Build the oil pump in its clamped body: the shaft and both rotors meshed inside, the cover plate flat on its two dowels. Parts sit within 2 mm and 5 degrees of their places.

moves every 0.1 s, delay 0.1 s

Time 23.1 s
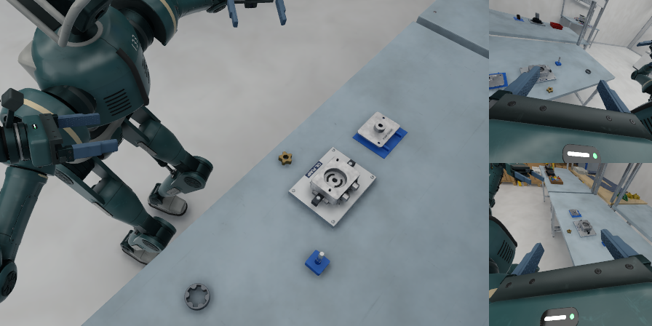C558 R446644359584533543553464423110e385692303 L518654448518521404403490480110e482701542

hold
B500502498
B502506494
B504511489
B505517483
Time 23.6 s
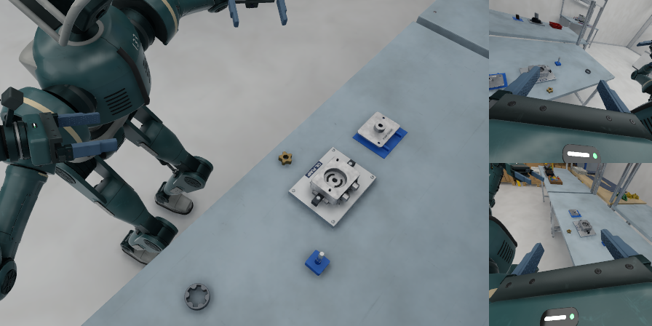C558 R447644360585533542552464422110e384692305 L520654448516521404402490481110e486701543

B506522477
B508526472
B510529469
B511532467
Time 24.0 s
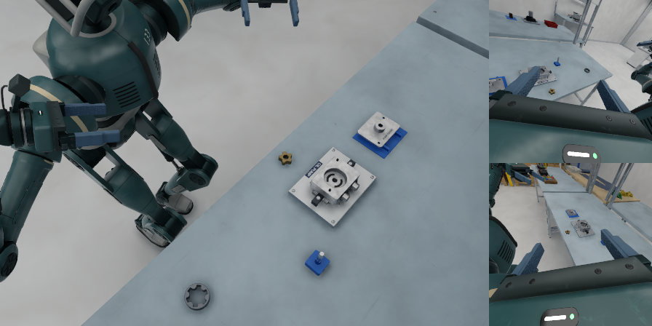C558 R448644366588533535546464418110e382692316 L528654448509521403401490489110e502700545

B511535464
B511536463
B511536463
B511534465
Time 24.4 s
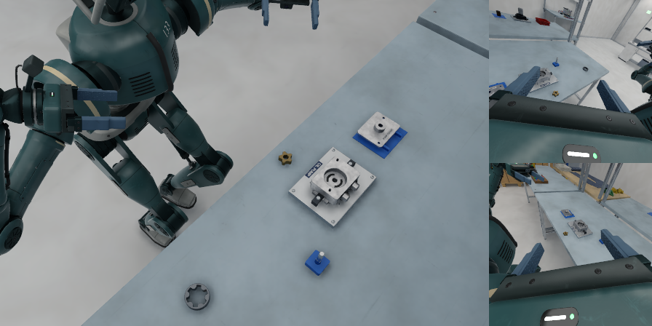C558 R451644375591533525536464414110e379692332 L539654447498521402401490500110e524700546

B511532466
B510530468
B509526472
B507522477
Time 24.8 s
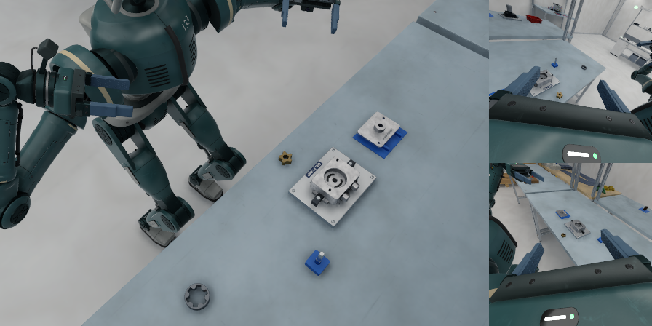C558 R454644381593533516528464411110e379692346 L549655444488521403401490510110e544700545

B505518482
B503513487
B502507493
hold
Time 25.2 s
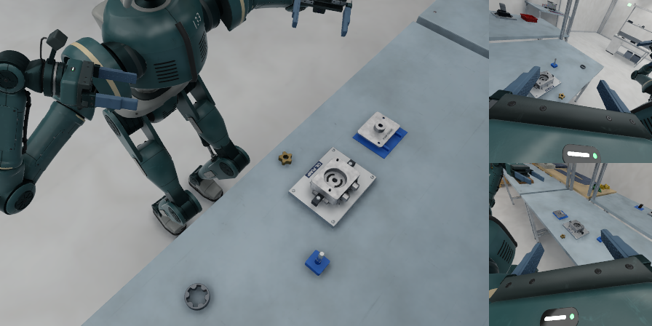C558 R456644384594533512524464410110e379692352 L554654443484521403402490514110e552701544

hold
hold
hold
hold
hold
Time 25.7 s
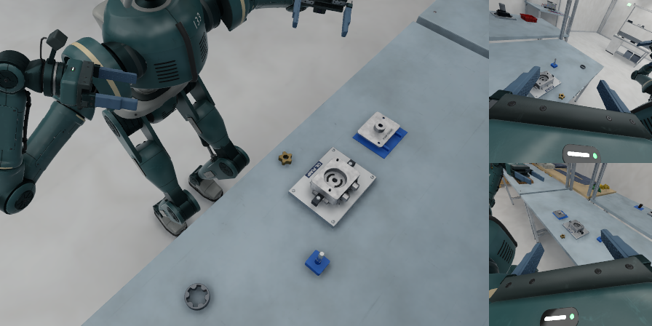C558 R456644384594533512524464410110e379692352 L553654443484521403402490514110e552701544

Re509502495
Re516503492
Re519502491
Re518502492
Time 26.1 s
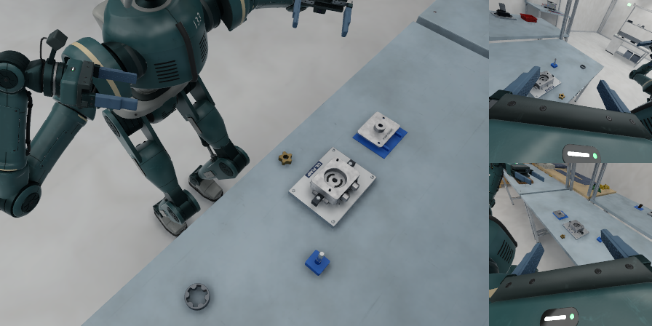C558 R456644384594533512524464410110e385693349 L553654443484521403401490514110e552700544

R501500499500500500460e517501493
R505501495500501501460e511500495
R511502490501502502460e501499499
R521503481502503503460
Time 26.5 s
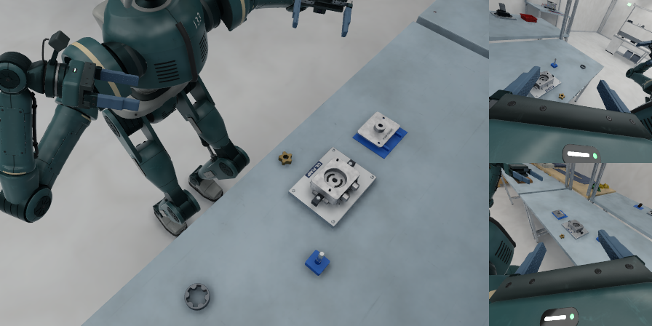C558 R458645382593534511523465409092e389693347 L553654443484521403402490514110e552700544

R530504472502504504460
R536506467502506505460
R538507466503507505500
R539510467503507505500e496477497
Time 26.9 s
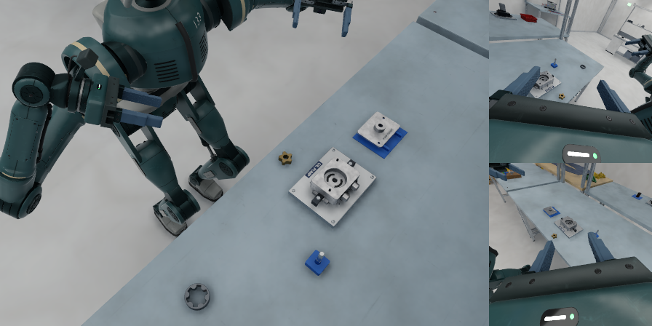C558 R473647369591541505519470406056e384686348 L553654443484521403401490514110e552701544

R540513467503508505500e513485491
R540516469504508505500e530497487
R541519472504508506500e537501487
R541522474504509506500e539505489
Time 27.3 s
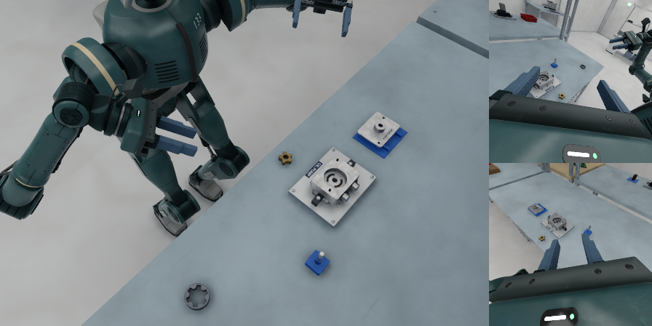C558 R491654356587549498510477403043e395683343 L553654443484521403401490514110e552700544

R540523476504509506500e539504492
R541526478504509506500
R540527480504510506500
R540530482505510506500
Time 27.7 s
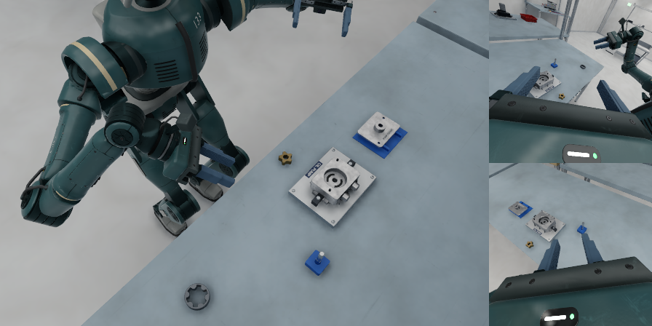C558 R509665346581557490499484401043e411686340 L553654443484521403401490514110e552701544

R540531483505510506500
R540531484505510506500
R540530484505511506500
R540529484506511506500
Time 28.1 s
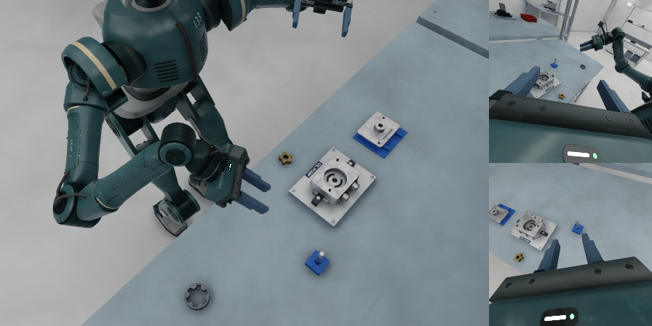C558 R526679339573566483485491402043e427688341 L553654443484521403401490514110e552701544

R540528484506511506500
R541527483505511506500
R541525482505511506500
R538525483505510505500
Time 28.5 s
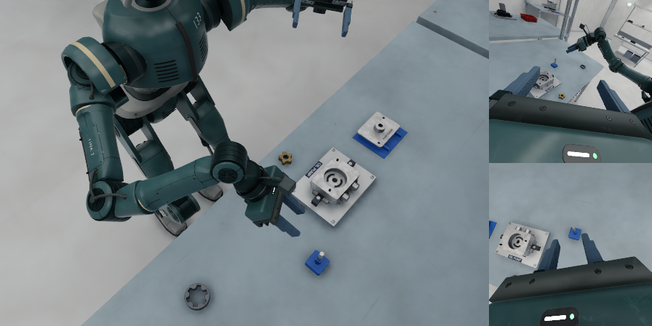C558 R544690331563574478470497405043e444687345 L553654443484521403401490514110e552700544

R533523485505509504500
R521520490503506502500
R509516496
R501509499
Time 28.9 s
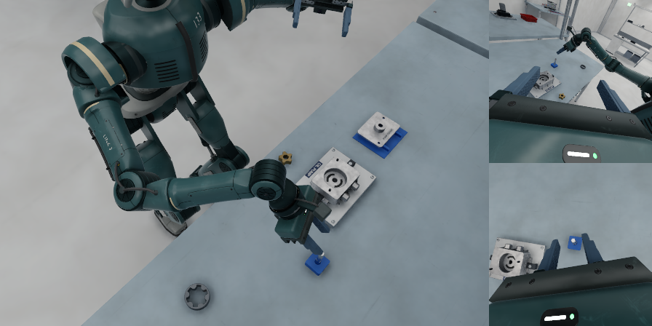C558 R553699327558578476462500407043e453687350 L553654443484521403401490514110e552701544

hold
hold
hold
R504506499
R507513497
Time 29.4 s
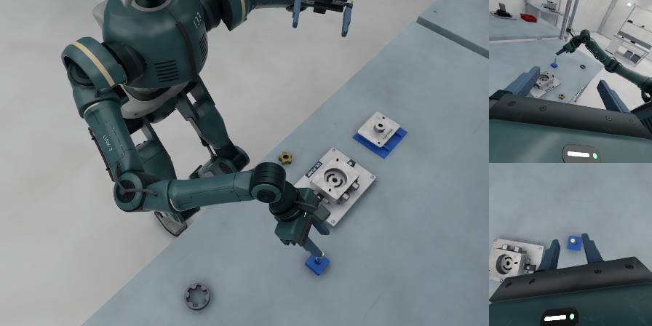C558 R553700327558578476462500407043e453688350 L553654443484521403401490514110e552701544

R509521496
R509525496
R506527498
R502525500
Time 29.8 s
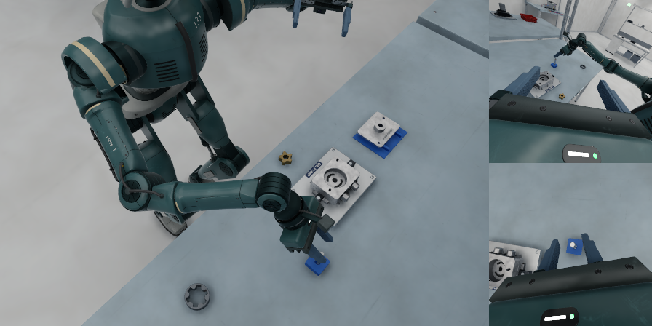C558 R557710325558578476462500407043e455691352 L553654443484521403402490514110e552701544

R500520500
R500515500
R500509500
hold
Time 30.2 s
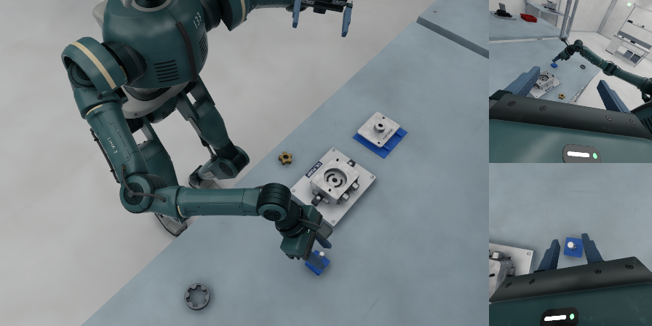C558 R557718325558578476462500407043e454694352 L553654443484521403402490514110e552701544

hold
hold
R500501500
R500503499500500500460
R500503499500500500460
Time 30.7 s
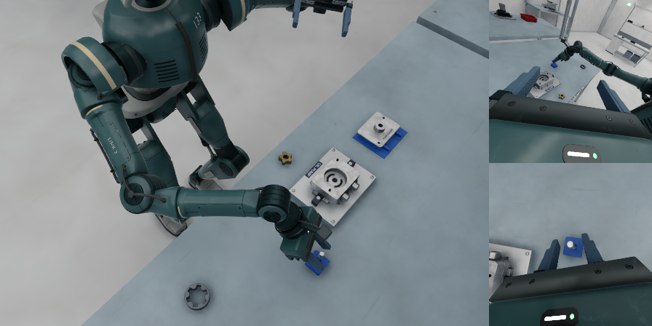C558 R557719325558578476462500407038e454695352 L553654443484521403402490514110e552701544

R500501500500500500462
hold
hold
hold
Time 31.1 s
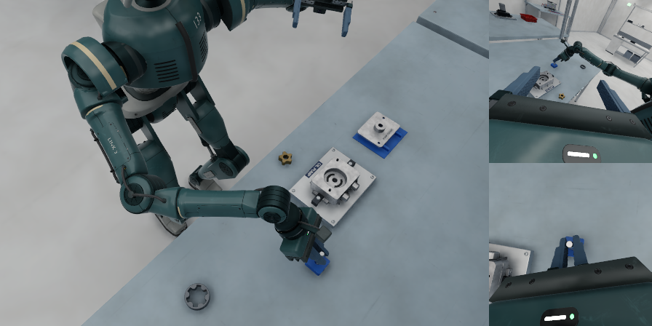C558 R557719325558578476462500407011e454695352 L553654443484521403402490514110e552701544

hold
hold
R500494500
R500486500
R501474502
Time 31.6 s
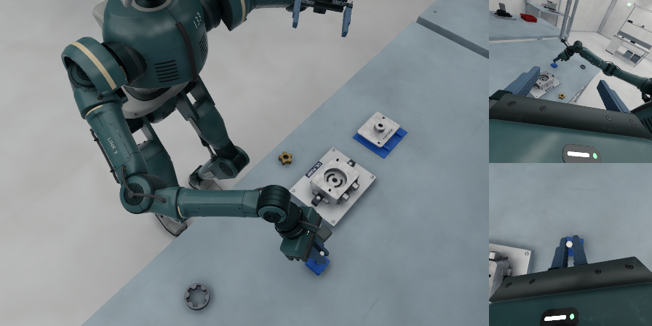C558 R557716325558578476462500407011e454694352 L553654443484521403402490514110e552701544

R502468507
R506471521
R511479535
R513485543
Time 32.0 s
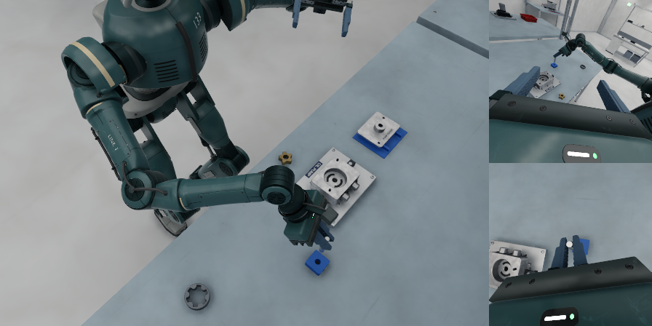C558 R560705334558578476462500407011e458689353 L553654443484521403402490514110e552701544

R514488546e519500512
R514490547500501500500e519499513
R514492548e519498514
R514494548
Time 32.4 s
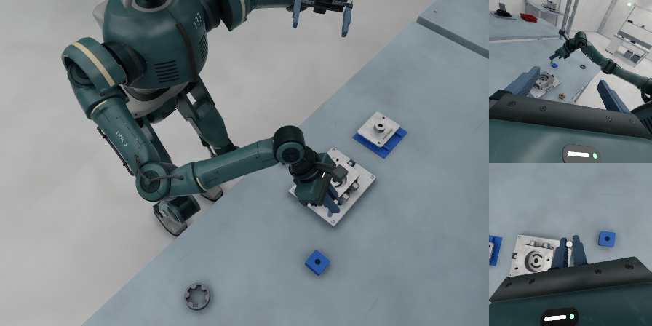C558 R566700354558578476461500408011e466688358 L553654443484521403402490514110e552700544

R515497548
R514498545
R512499541
R509499530
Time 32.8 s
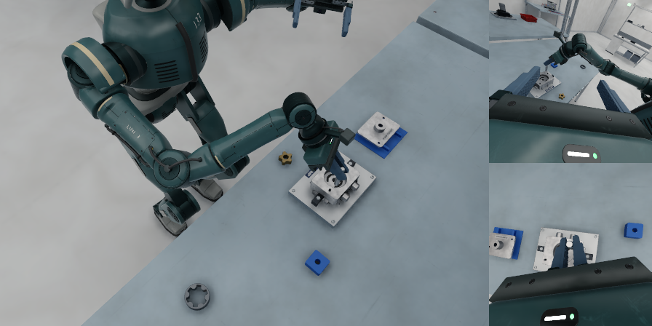C558 R571699374558578476461500408011e474687366 L553654443484521403402490514110e552700544

R505500518
R502500508
hold
hold
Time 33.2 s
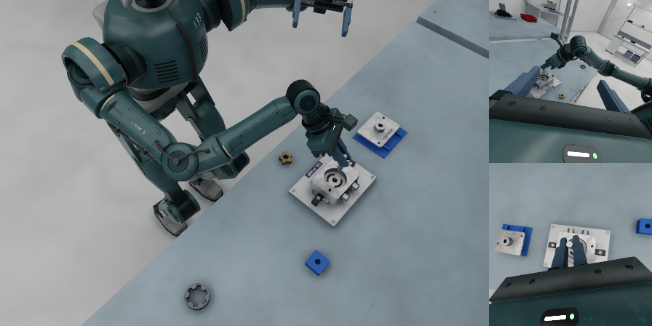C558 R573699379558578476462500408011e476686368 L553654443484521403401490514110e552700544

R500500500
R500501500
R500505500
R500511500
R500518500
R500523500499499499500
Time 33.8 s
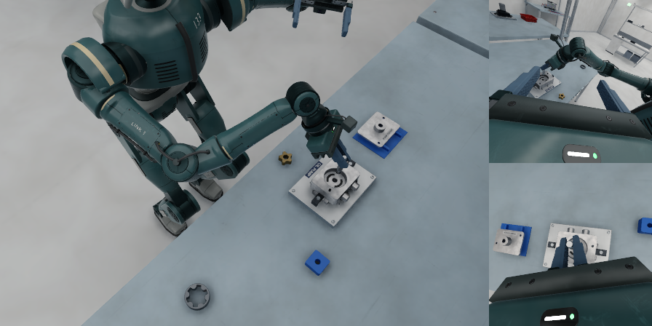C558 R573703379558578476462500408011e475689368 L553654443484521403402490514110e552701544

R500521500
R499516500500500500500
R500512500
R500511500
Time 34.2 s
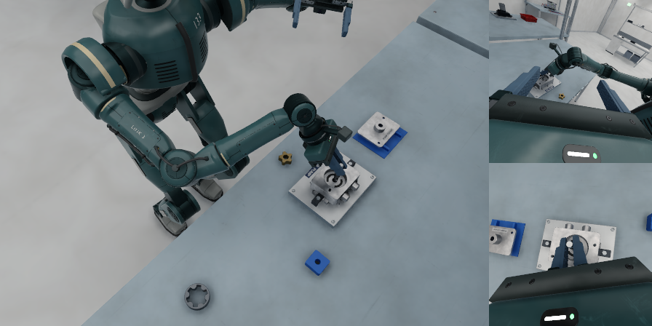C558 R573711379558577476462500407011e474693368 L553654443484521403402490514110e552701544

R500511500
R500508500
hold
R500502500
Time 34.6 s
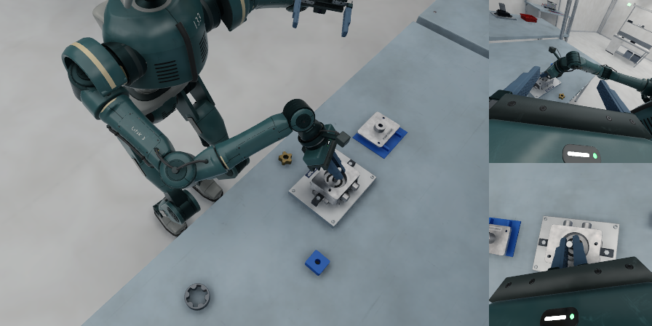C558 R573714379559577476462500407011e473695368 L553654443484521403401490514110e552701544

hold
hold
R500500500500500500500
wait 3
R500500500500500500519
hold
hold
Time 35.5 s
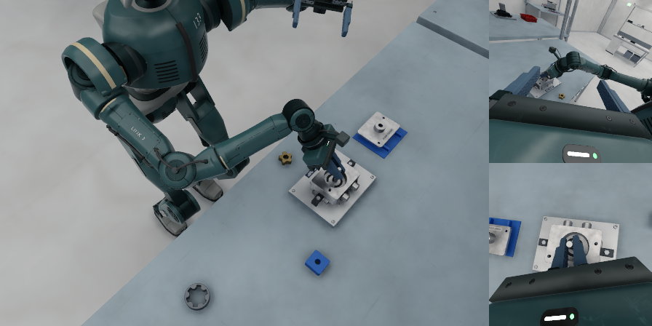C558 R573714379559577476462500407016e473695368 L553654443484521403402490514110e552701544

hold
hold
hold
hold
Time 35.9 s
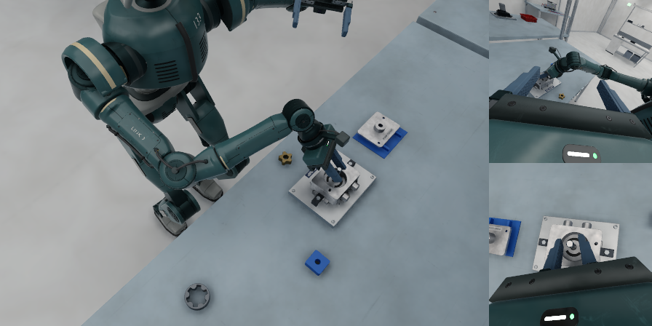C558 R573714379559577476462500407030e473695368 L553654443484521403401490514110e552701544

hold
hold
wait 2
R500494500
R499487501
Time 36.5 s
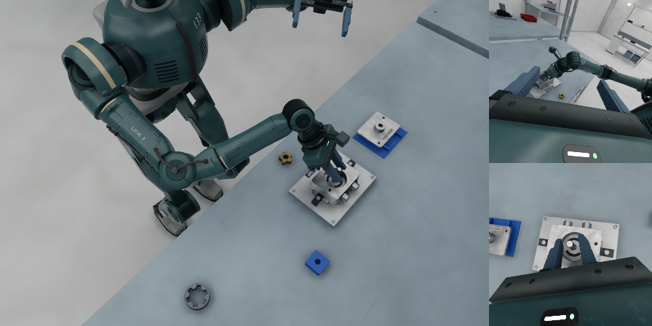C558 R573714379559577476462500407030e473694368 L553654443484521403401490514110e552701544

R492478506501497501500
R483475513501495502532
R470484521501492502500
R460498528501489502500
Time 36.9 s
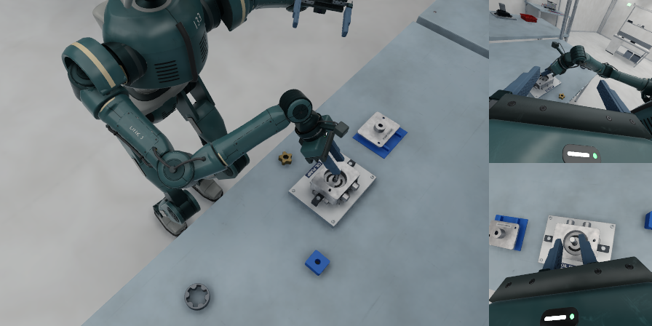C558 R567705383559578479467500406040e471692364 L553654443484521403402490514110e552701544

R456510530501487502500
R456515530501487502500
R458518529501488503500
R464519526500490503500
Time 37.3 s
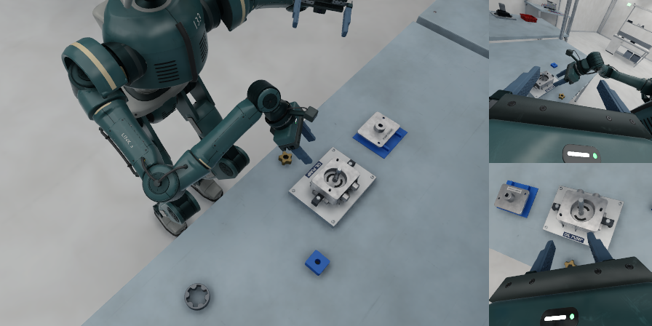C558 R548709396560580491485500401062e461699359 L553654443484521403402490514110e552701544

R477519516500494502500
R491517507501497501500
R498511502
hold
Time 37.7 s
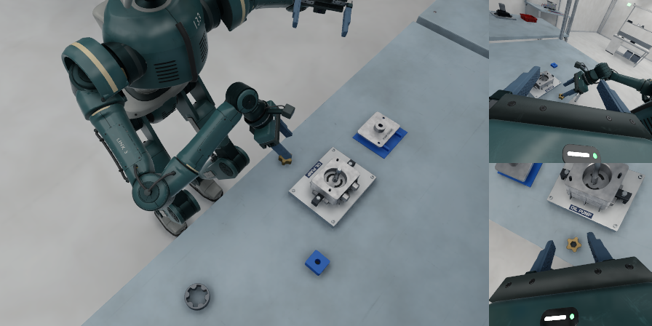C558 R540716401558581496493500400062e457703358 L553654443484521403402490514110e552701544

hold
hold
R500505500
R500512500499501500500
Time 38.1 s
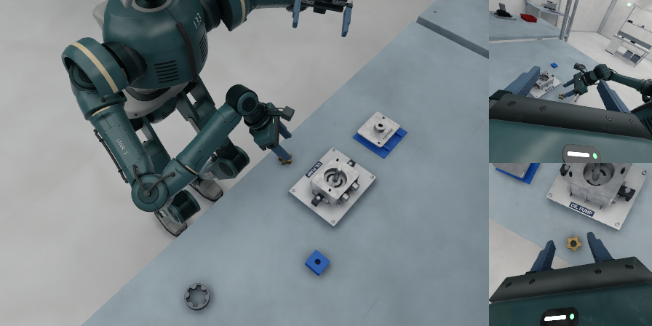C558 R540717401558581496493500400062e457704358 L553654443484521403402490514110e552701544

R500519499499501499500
R499523499500501499500
R499520499
R500514500
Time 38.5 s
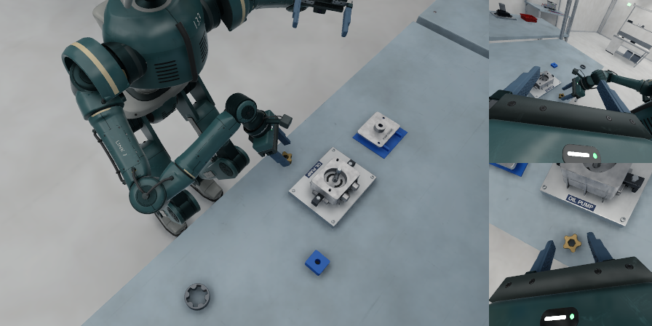C558 R540726401559581495492500400062e454708358 L553654443484521403402490514110e552701544

R500507500
hold
hold
hold
R500500500500500500460
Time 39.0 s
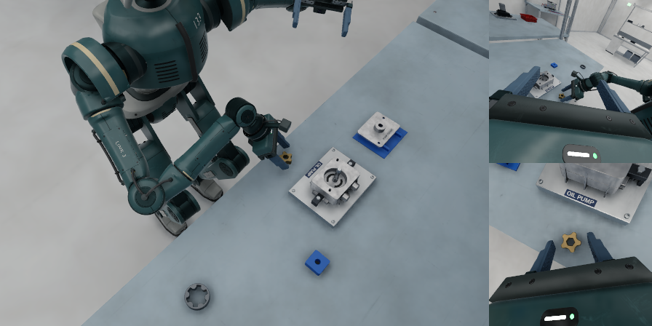C558 R540728401559581495492500400062e453709358 L553654443484521403401490514110e552701544

R500500500500500500460
R500500500500500500460
R500500500500500500460
R500500500500500500461
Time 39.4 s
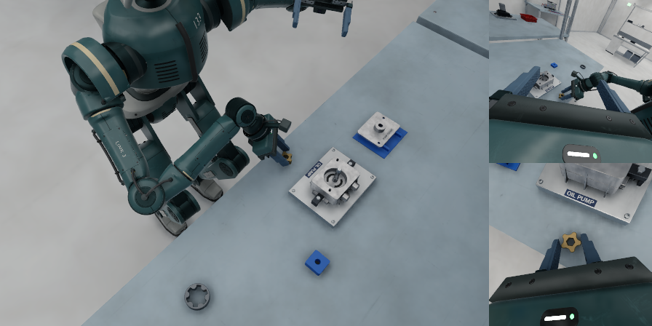C558 R540728401559581495492500400038e453709358 L553654443484521403402490514110e552701544

hold
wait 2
R501493500
R502485499500501500500
R508474495500503500500
